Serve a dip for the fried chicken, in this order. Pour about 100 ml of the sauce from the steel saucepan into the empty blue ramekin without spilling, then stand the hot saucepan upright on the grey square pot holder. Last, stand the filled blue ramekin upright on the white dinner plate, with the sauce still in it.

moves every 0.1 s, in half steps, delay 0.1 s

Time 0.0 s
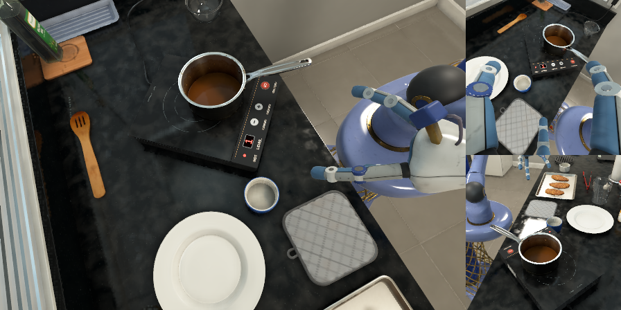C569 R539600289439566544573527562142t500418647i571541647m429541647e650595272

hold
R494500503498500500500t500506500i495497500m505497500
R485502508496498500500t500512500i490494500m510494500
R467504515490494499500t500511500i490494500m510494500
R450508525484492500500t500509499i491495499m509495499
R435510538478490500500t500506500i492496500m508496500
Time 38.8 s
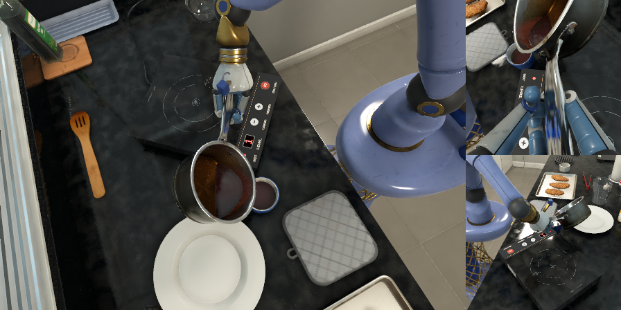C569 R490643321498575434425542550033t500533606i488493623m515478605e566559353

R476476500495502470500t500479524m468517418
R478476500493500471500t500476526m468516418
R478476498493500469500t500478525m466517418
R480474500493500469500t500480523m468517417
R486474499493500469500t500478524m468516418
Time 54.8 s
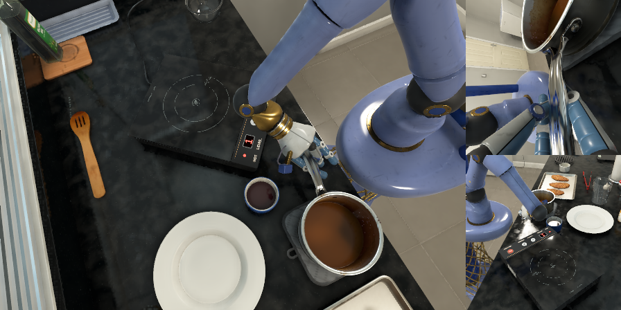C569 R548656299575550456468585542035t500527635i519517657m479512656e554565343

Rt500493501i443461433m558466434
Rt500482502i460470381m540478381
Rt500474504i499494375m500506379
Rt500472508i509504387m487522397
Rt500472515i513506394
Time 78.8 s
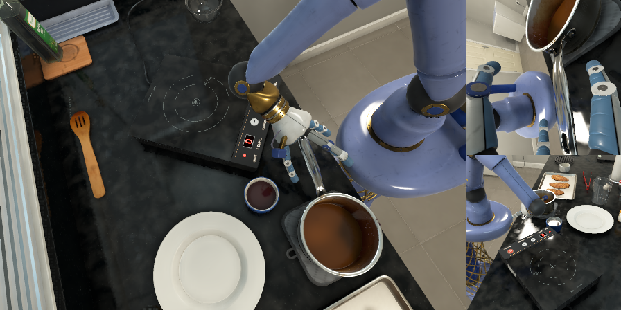C569 R541646303568556453462582542142t500419646i571541647m427542646e560561345

R472442499505504506500t500511500i491495499m511494500
R473452487507506511500t500512500i491495499
R471466475512508517500t500509500i491495500m509495500
R470480465514510523500t500507500i496498500m503498500
R469494455517512526500t500505500i496498500m504498500
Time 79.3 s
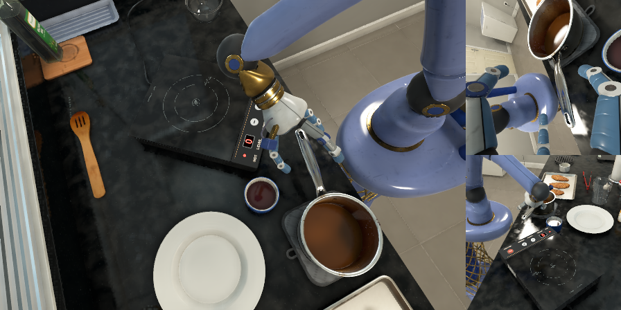C569 R533634300559566454457575550121t500432647i559534647m441534647e567557342

R467502453519514530500t500499500i500500499m500500499
R467506455521514530500t500500501i490494501m510494501
R470510461521514532500t500497500i499499500m501499500
R470512465519516532500t500501500i497498500m503498500
R469514469519516532500t500513500i486492500m514492500
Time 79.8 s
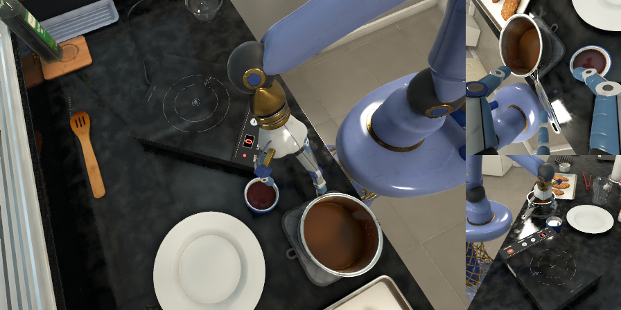C569 R524636289534586462447551568111t500433647i554531647m446531647e574553336

R469518475521514532500t500502500i502501500m499501500
R472520481521514532500t500499499
R474524484521514532500m492505499
R475526488521516534500m496502499
R475530494521516534500
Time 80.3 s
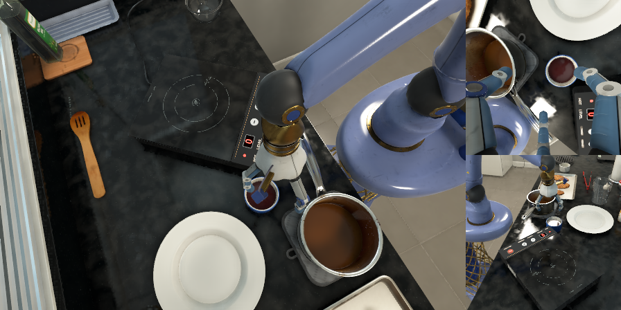C569 R515642284505597478447521582111t500436646i555532647m446532647e580551331

R478530498519514532500
R482530500519512530500
R484528502519512528500
R488526503516510525500
R490522505512508519500
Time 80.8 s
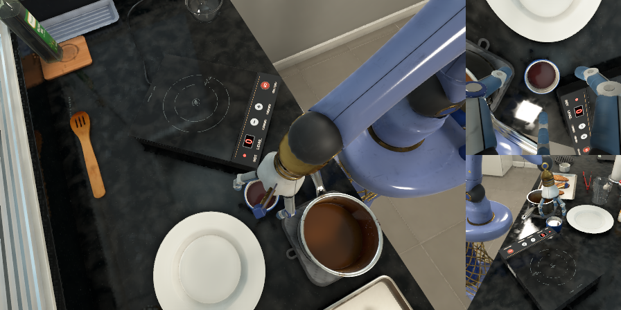C569 R509649284477597496456493590112t500436646i556532647m445532647e583551327

R494514503507506513500
R498508500505504510500
hold
hold
hold
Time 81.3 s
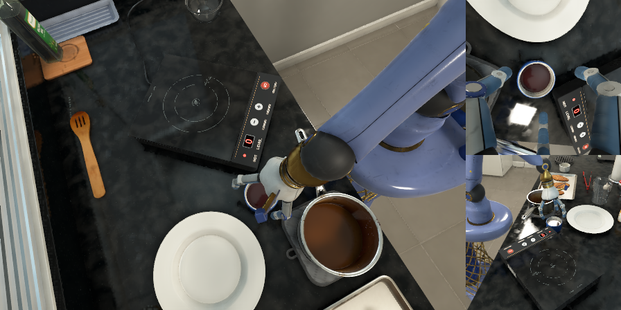C569 R508652284469595502461485591112t500436646i556532647m445532647e583551325

R498506502
R498514500
R498522500
R498532500
R498542500
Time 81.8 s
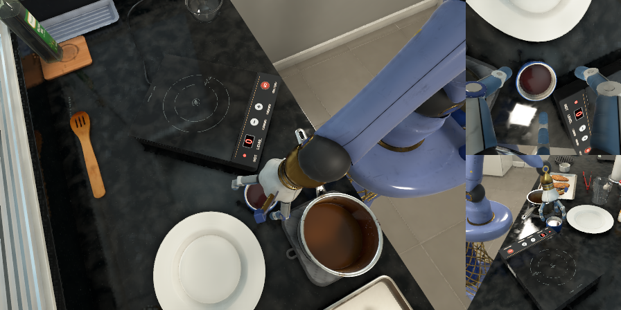C569 R508656284469595503461485591112t500436646i556532647m445532647e582551324

R500548498
R500548500
R500542500t500506500i498499499m502499500
R500532500i497498499m504498500
R502524500i496498500m504498500
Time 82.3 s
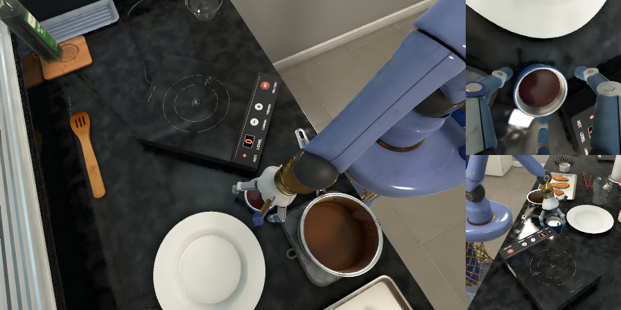C569 R507668284469595503461485591108t500439646i554531647m445531647e575554321

R500516500i496498501m504498501
R500508500t500511500i484491500m515491500e490502503
R500504500t500500501i498499500m501499500
Rt500506500i489494499m511494499
R500500500t500495500i507504500m494504500
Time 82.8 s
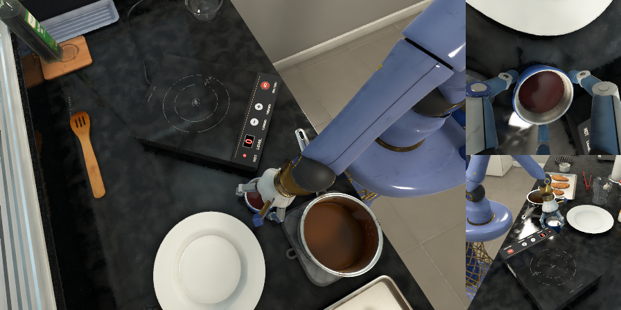C569 R507671284469595503461485591090t500446647i545526647m454526647e572555320

Rt500498500i498499500m501499500
Rt500503500i500500499m499500500
Rt500511500i500500499m499500500
Rt500508499i492495499m509495499
Rt500516497i477487496m524487495
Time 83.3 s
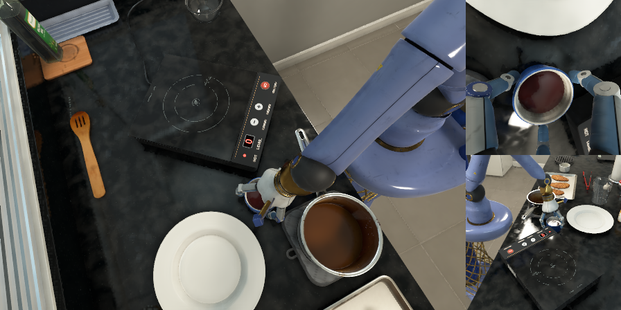C569 R507671284469595502461485591087t500451647i545526646m454526647e572555320

Rt500525494i464480489m537479488
Rt500528493i463480487m538479487
Ri464481488
Rt500526494i466482489m536480489
Rt500524495i467483490m535480490
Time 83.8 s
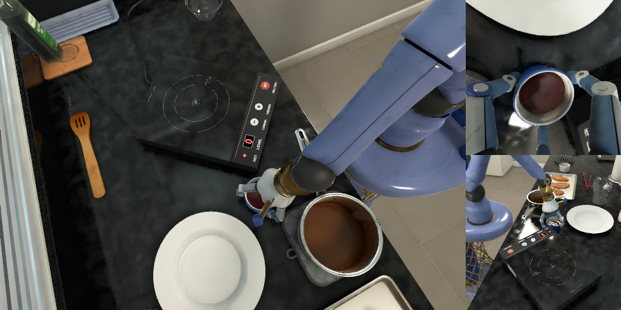C569 R507671284469595502461485591081t500453646i542523646m456525646e572555320

Ri468483490m533481490
Rt500523496i469484491m533481491
Rm532481491
hold
hold
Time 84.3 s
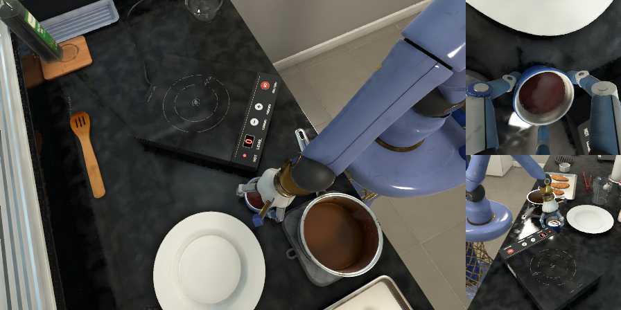C569 R507671284469595502461485591081t500452646i542523646m456524646e572555320

hold
hold
hold
R500496500
R500492500
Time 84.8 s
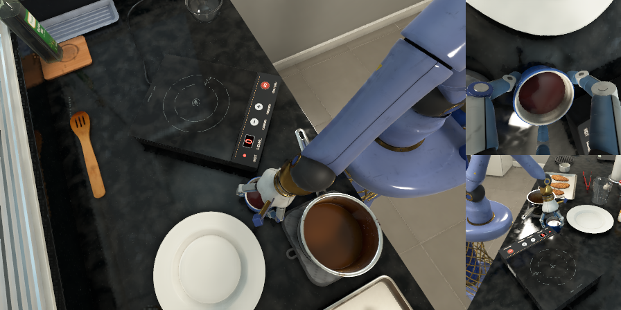C569 R507671284469595502461485591081t500452646i542523646m456524646e572555320

R498486498
R498478496500498500500
R493472491
R490468485500496500500
R484466477500494500500
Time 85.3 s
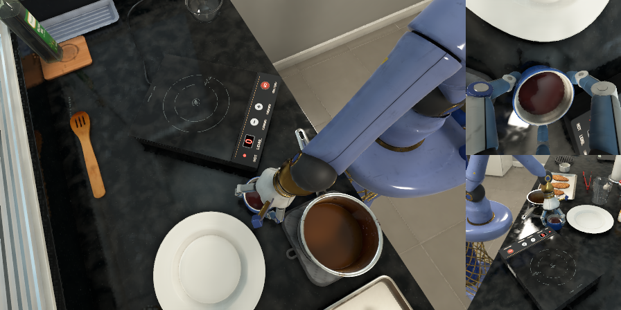C569 R506666283469595502460485590081t500452646i541523646m455524646e574554321

R479466470500492500500
R470468461500490500500
R465472451500486500500
R460478444500484500500
R456484440500482500500
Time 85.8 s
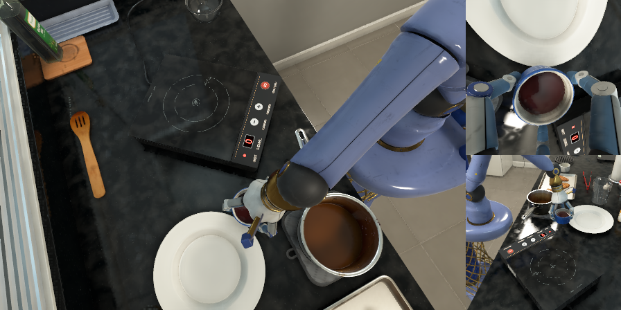C569 R499658273470595499451485586081t500452646i541523646m455524646e571556320

R452492436500480502500
R449498433498478502500
R451504432498480502500
R456508436500480500500
R458512440500482500500e451546475
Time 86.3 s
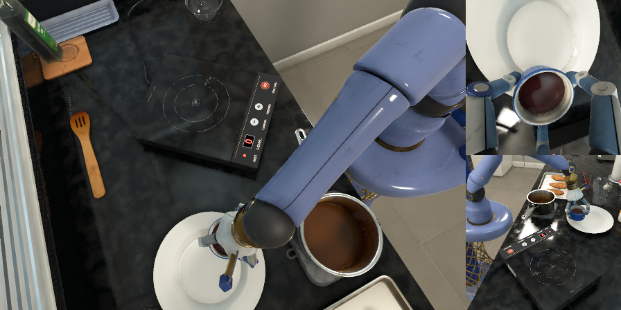C569 R486658255470595494436485575081t500452646i541523646m455524646e558565313

R461516448498484502500e458546478
R468518457498488502500
R476516464498490502500
R481514472498492502500
R486512481498494502500
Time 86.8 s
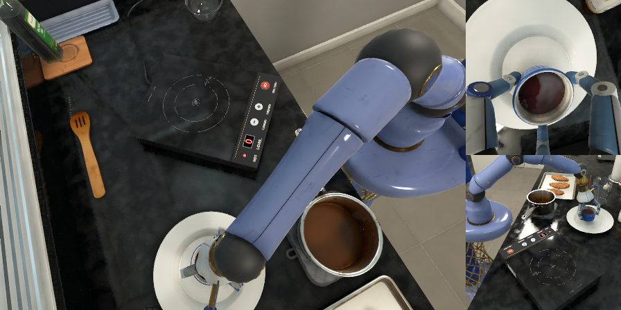C569 R477663243471595490427485567081t500452646i541523646m455524646e548576306

R493508489
R495504492500498500500
R498502496
hold
hold
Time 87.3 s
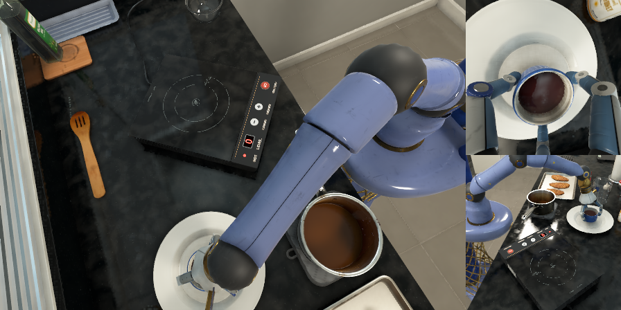C569 R475665241471595490426485565081t500452646i541523646m455524646e545580304

hold
hold
hold
hold
hold
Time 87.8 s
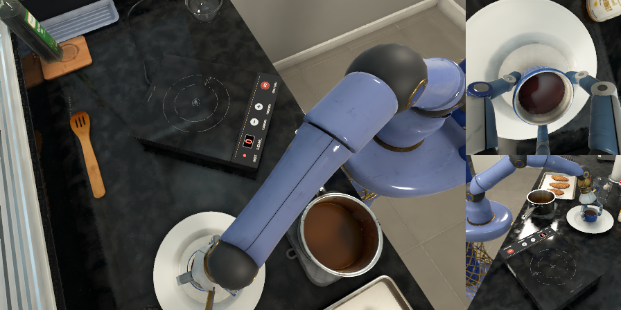C569 R475665241471595490426485565081t500452646i541523646m455524646e545580304

R502500500
R502506500
R500510500
R500510502
R500508502
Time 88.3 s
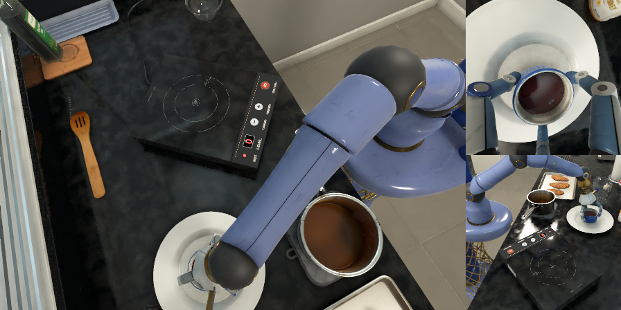C569 R475667240471595490426485565081t500452646i541523646m455524646e545581304

R502508502i471484491m532481491
R502510500
R500510500
R500508502
R500498500
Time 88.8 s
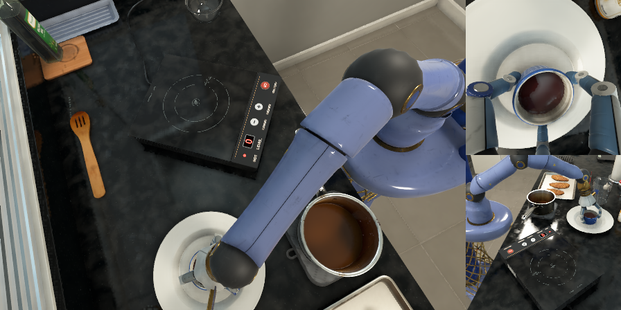C569 R475669240471595489426485565081t500452646i541523646m455523646e545582303

hold
R500498500
hold
hold
hold
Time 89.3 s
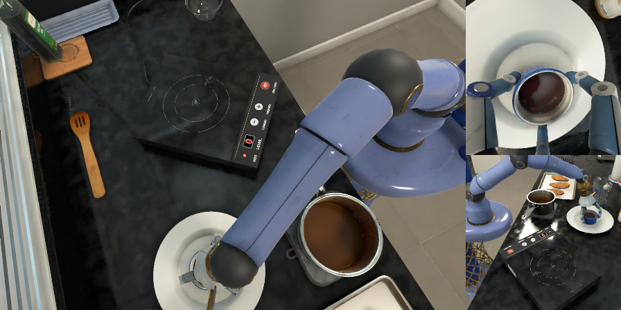C569 R475669241471595490426485565081t500452646i541523646m455523646e545582303

hold
R500500500t500521496i474485493m529483493
Rt500510499i488493498m514492499
Rt500499500i500500501m500500501
R500500502t500499500i501500500m499500500
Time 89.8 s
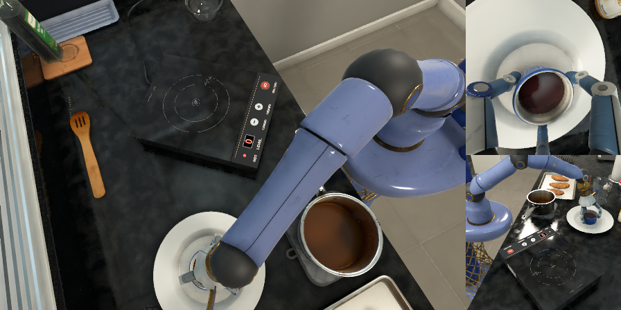C569 R475669240471595490426485565082t500451647i542523646m455524647e545582303

Rt500498500i501501500m499501500
Rt500498500i501501500m499501500
Rt500497500i502502500m497502500
Rt500491500i509506500m493505500
Rt500488500i512507500m490507500
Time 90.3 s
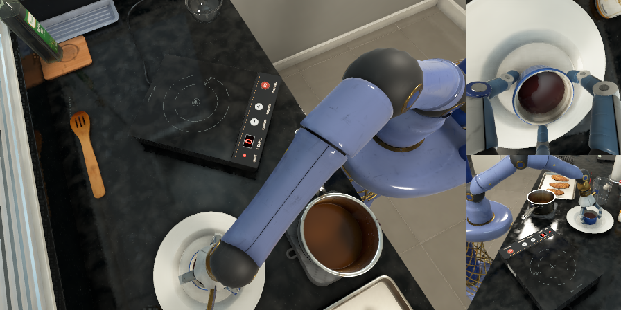C569 R475669241471595490426485565090t500447647i545525647m452526647e545582303

Ri509506500m494505500
hold
hold
hold
hold
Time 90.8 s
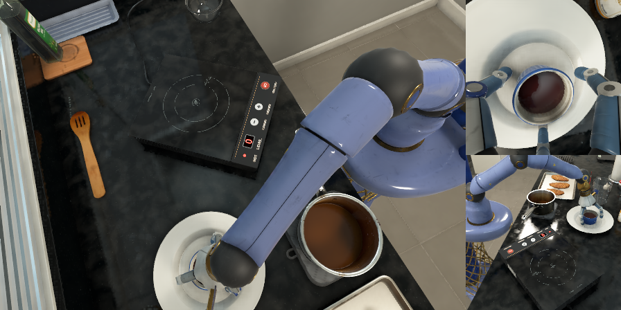C569 R475669241471595490426485565111t500436647i555532647m445531647e545581303

hold
R500494500
R500488500m500501500
R500478500
R500470500
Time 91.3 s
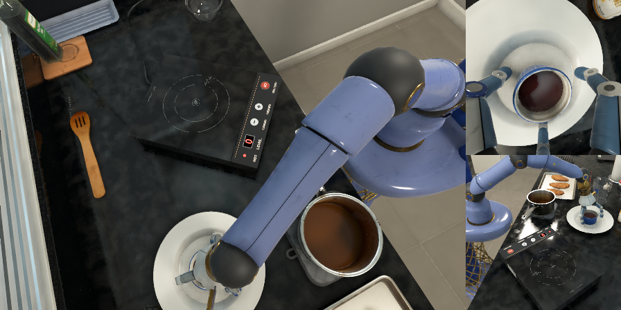C569 R475668241471595490426485565111t500436647i555532647m445532647e545581304

R502458502498500502500
R504448504496500504500
R509442507495500507500
R513440509493500511500
R519440512489500513500
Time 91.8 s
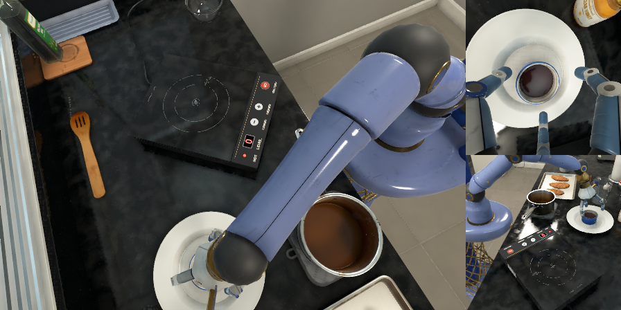C569 R476655242467593487426484566111t500436647i555532647m445532647e549575306

R524442516488500517500
R524446520486500519500
R524450518486500519500
R522458518488500517500
R517468514489500513500
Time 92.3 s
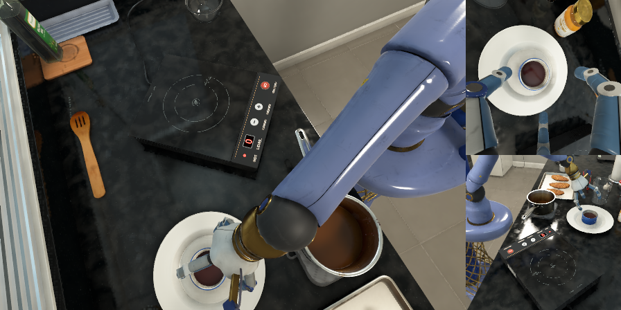C569 R482640245452584476430479568111t500436647i555532647m445532647e564561315

R513476511491500509500
R507482507495500507500
R504490504
R502498500
R500500500500500500500
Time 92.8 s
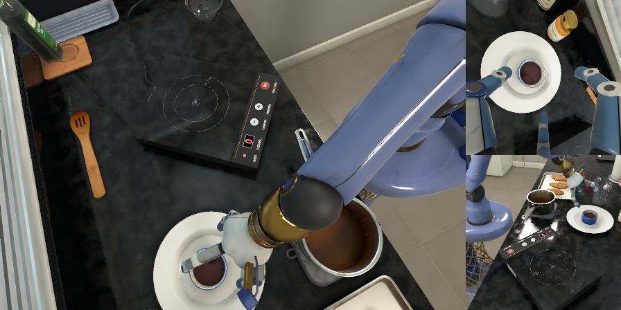C569 R484636247446579472431478569111t500436647i555532647m445532647e572556318

hold
hold
hold
hold
hold
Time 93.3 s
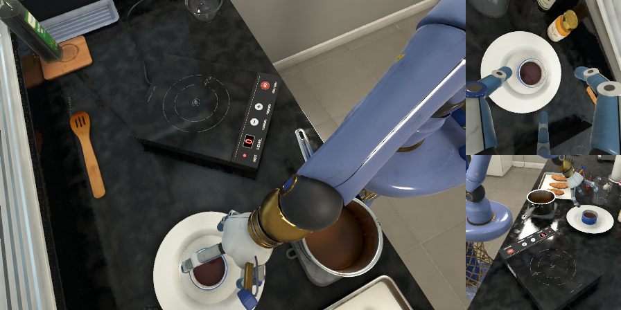C569 R484636247446579472431478569111t500436647i555532647m445532647e572556318

hold
hold
hold
hold
hold
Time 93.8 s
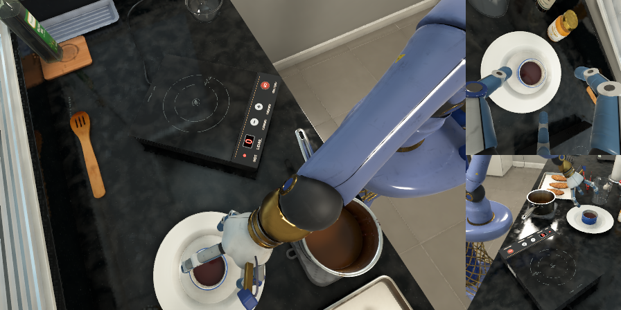C569 R484636247446579472431478569111t500436647i555532647m445532647e572556318

hold
hold
hold
hold
hold
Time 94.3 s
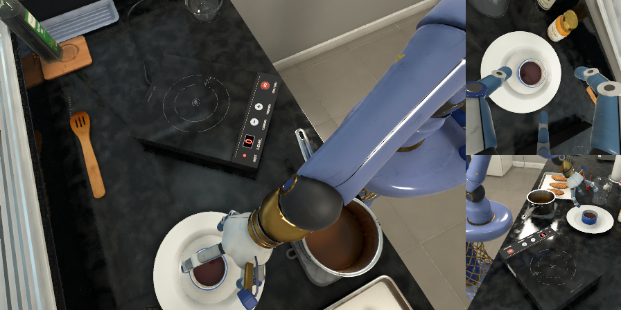C569 R484636247446579472431478569111t500436647i555532647m445532647e572556318

done
